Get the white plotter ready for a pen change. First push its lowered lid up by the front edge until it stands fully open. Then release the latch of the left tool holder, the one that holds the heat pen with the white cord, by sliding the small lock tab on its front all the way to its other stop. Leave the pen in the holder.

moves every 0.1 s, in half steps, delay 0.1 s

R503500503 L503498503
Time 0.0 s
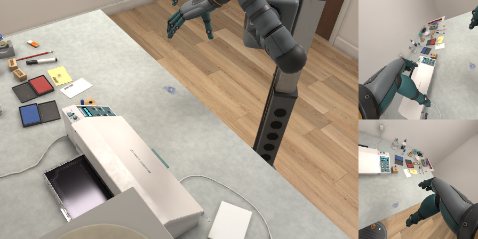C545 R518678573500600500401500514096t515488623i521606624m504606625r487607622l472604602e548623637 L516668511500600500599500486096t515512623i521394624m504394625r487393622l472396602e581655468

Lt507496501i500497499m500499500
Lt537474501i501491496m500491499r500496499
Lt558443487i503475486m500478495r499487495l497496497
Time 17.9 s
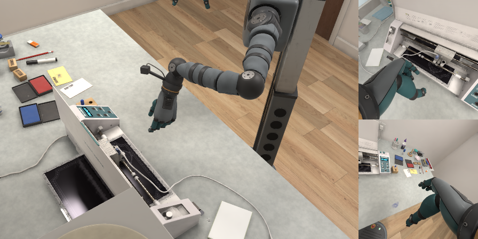C545 R518678573500600500401500514096t515488623i521606624m504606625r487607622l472604602e548623637 L487746492463589528496469595029t515483624i515423625m506456574r490459566l479461560e559679468

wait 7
L503498503500502500500
hold
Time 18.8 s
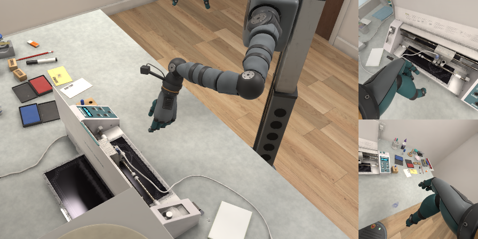C545 R518678573500600500401500514096t515488623i521606624m504606625r487607622l472604602e548623637 L487746492463589528497469595029t515483624i515423625m506456574r490459566l479461560e559679468

L503500501500500500500
hold
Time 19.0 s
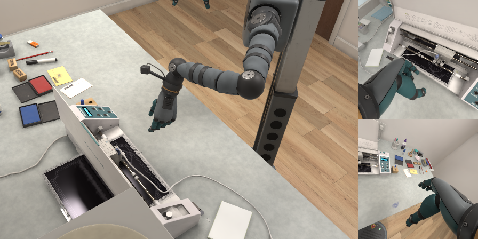C545 R518678573500600500401500514096t515488623i521606624m504606625r487607622l472604602e548623637 L488746492463589528497469595029t515483624i515423625m506456574r490459566l479461560e559679468

done
